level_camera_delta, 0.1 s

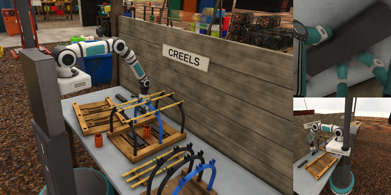R 6 936 1632, 0 100 0, 80 0 60, 58, tips 0 -37 146, 112 -36 130, 22 29 147, -22 30 147, -112 -36 130. Base. Camera 967, 2 45 89, 100 -3 0

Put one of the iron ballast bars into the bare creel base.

R500506500500500500501t500500500i501500499m500500500r500500500l499500499
